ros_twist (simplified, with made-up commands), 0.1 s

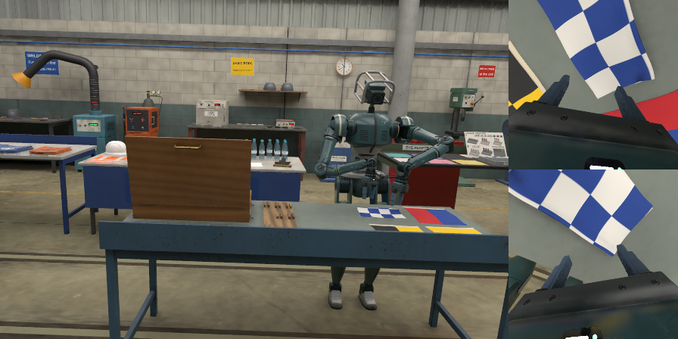R 307 -56 67, 15 -6 -99, 69 -71 14, 84. L 435 62 69, 6 -16 -98, -69 71 -16, 84. Base. Camera 2498 -752 663, -98 0 -20, 0 100 3

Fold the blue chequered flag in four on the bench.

right_twist: {linear: {x: 0.011, y: 0.054, z: -0.008}, angular: {x: 0.10, y: 0.06, z: -0.58}}
right_gripper: {position: 0.084}
left_twist: {linear: {x: 0.038, y: -0.050, z: -0.009}, angular: {x: 0.06, y: 0.13, z: -0.61}}
left_gripper: {position: 0.084}
cmd_vel: {linear: {x: 0.000, y: 0.000}, angular: {z: 0.00}}
